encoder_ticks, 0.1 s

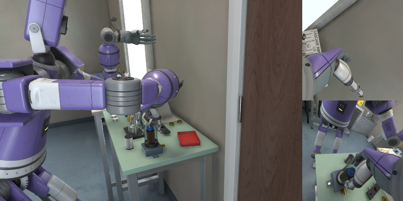R joints 112 10 -92 72 123 -85 -92, 442 57 115, 1 0 -100, -87 49 -1, 62, tips 15 8 124, 24 85 125, 6 85 125, -10 41 65. L joints 67 48 23 132 35 -98 123, 483 400 498, 94 -33 3, -32 -90 28, 96, tips 15 12 123, 21 -106 124, 4 -106 125, -13 -107 122. Torso joints 421. Base. Camera 442 -757 473, 1 96 -28, 100 -4 -8
3321,2165,996,2865,3449,1075,1004,62,15,8,124,24,85,125,6,85,125,-10,41,65,2815,2591,2307,3548,2441,937,3444,96,15,12,123,21,-106,124,4,-106,125,-13,-107,122,421,0,0,2048

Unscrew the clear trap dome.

3326,2273,982,3021,3413,1287,1284,61,15,8,124,24,85,125,6,85,125,-10,41,65,2813,2590,2307,3549,2440,937,3444,96,15,12,123,21,-106,124,4,-106,125,-13,-107,122,422,0,0,2048
